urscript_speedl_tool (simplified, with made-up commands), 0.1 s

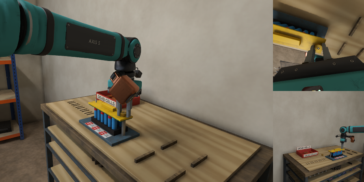R -33 264 665, 0 100 0, 95 0 -32, 24. Base. Camera 377, 1 26 97, 100 -5 0

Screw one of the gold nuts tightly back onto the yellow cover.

speedl(in_tool([0.000, 0.000, 0.000, 0.00, 0.00, -1.94]), a=5)
rq_move(173)
set_base([0.000, 0.000, 0.00])
